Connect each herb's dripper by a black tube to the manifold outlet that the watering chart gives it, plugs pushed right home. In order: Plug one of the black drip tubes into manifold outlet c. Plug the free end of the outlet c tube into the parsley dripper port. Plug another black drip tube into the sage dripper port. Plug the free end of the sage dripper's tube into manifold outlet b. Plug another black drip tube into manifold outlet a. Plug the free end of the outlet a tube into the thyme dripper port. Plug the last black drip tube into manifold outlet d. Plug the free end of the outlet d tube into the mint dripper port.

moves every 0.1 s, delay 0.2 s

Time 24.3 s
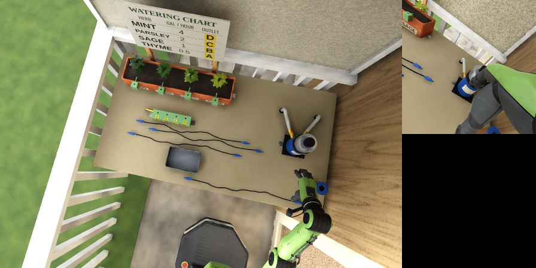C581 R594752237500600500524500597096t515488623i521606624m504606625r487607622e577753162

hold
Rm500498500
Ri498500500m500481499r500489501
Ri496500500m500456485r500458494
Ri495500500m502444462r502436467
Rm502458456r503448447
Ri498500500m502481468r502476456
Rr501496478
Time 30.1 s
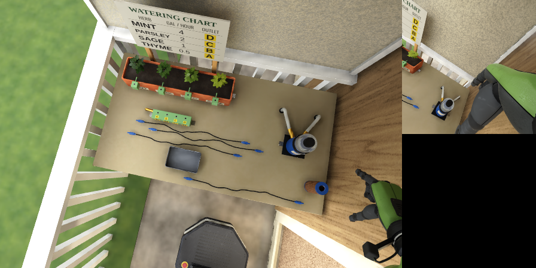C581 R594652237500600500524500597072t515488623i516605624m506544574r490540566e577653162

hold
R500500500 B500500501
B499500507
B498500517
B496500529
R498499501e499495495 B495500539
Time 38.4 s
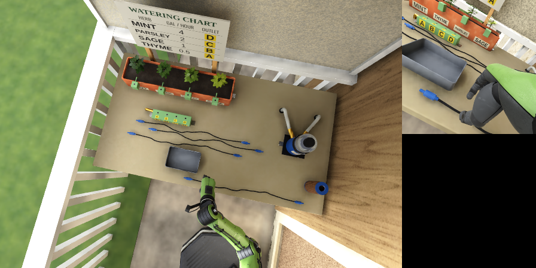C581 R496798238487599506520497598015t515526624i515568625m506544574r490540566e547780163

R497515503499499500500
R499510501499499500500
R500507500
R500504500500499500500
R500503500
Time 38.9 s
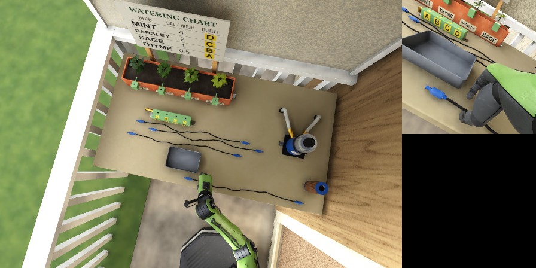C581 R494805240486599503519500598015t515526624i515568625m506544574r490540566e545781162

hold
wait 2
Rt500508500i500492500
Rt500511500i501489500
Rt500504500i500495500
Rt501507498i501494498m500500499r500500499
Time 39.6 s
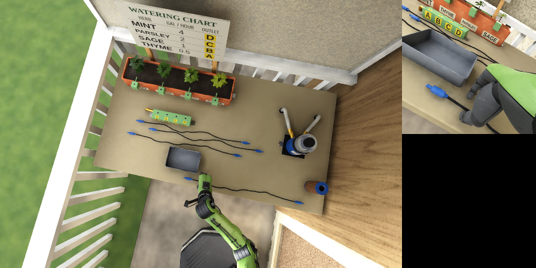C581 R494806240486599503518500598011t515529625i515565625m506543574r490540566e545781162

Rt502514496i502488496m500500497r500500497
Rt502521492i503481492
Rt502518494i503484494m500500497r500500497
Rt499493502i499507502m500500503r500500502
Rt500501500i500499500m500500502r500500501
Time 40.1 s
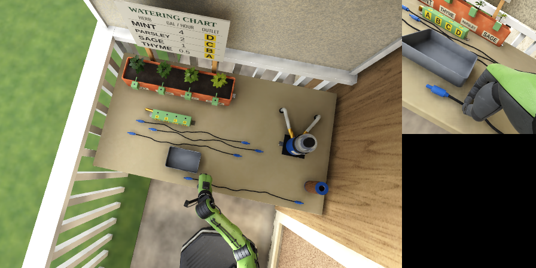C581 R494806240486599503518500598000t516543622i517552623m506544571r490540564e545781162

Rt501509496i501491496m500500498r500501499
Rt502516494i503484494m500500497r500500497
Rt500496502i499506502m500500502r500500502
Rt500503500i500499500m500500502r500500501
Rt501512496i500490496m500500498r500501499
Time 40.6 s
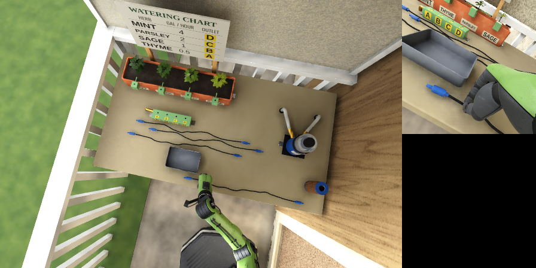C581 R494806240486599503518500598000t516543622i518552623m506544570r490540563e545781162

Rm500500497r500500497
Rt501509497i501491497m500500497r500500497
Rt501506498i501494498m500500497r500500497
Rt501504499i501496499
Rt501503499i500498499m500500497r500501497
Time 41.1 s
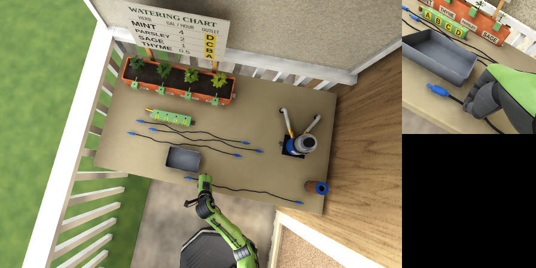C581 R494806240486599503518500598000t515543623i517553624m507544570r490541561e545781162

R502500499500501500500t500494501i499504501m500500503r500500506
R503499499500503501500i498505502r500499506
R506499499501506503500i499505502
R509499499501508504500m500500502r500500502
R513499499502509504500i500499500m500500502
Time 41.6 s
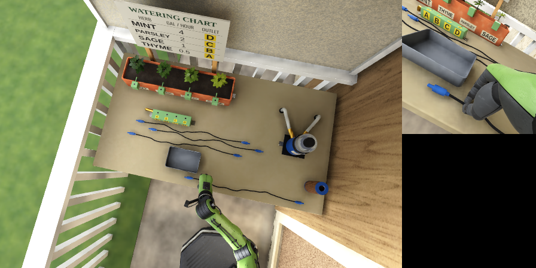C581 R495806240485599503521500598000t515538624i516557626m507544570r490540565e546781162

R517499498502511505500m500500502
R520500498502513505500m500500502
R521500498502513505500m500500502
R518500498502512505500
R513500498502510504500
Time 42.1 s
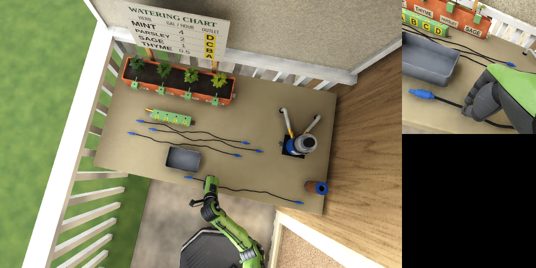C581 R503805239478597511540499592000t515537624i516557626m507544573r490540566e555780160

R509500499501507503500
R506500499501504502500
R503500500501503502500
hold
R500500500500500500500
